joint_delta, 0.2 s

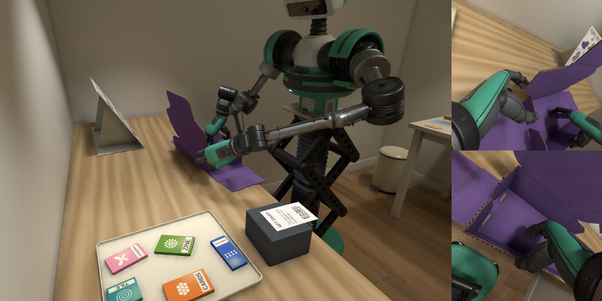R joints 28 20 -41 111 20 -101 42, 411 -66 36, -33 -3 -94, 94 5 -33, 78, tips 19 12 125, 21 105 125, 4 105 125, -12 107 121, -28 103 103. L joints 69 56 -88 90 132 -26 25, 534 105 107, -19 -89 -40, -94 5 33, 68, tips 15 -5 125, 24 -88 125, 6 -88 125, -10 -40 66, -21 -39 59. Torso joints 294. Base. Camera 857 893 475, -40 -83 -39, -90 43 1

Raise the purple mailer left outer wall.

R500497501487509499495502t500501500i500502499m501506500r500500500l500501499 L494531509499538473455500t500500500i500500500m500500500r500500500l500500500 B500500500
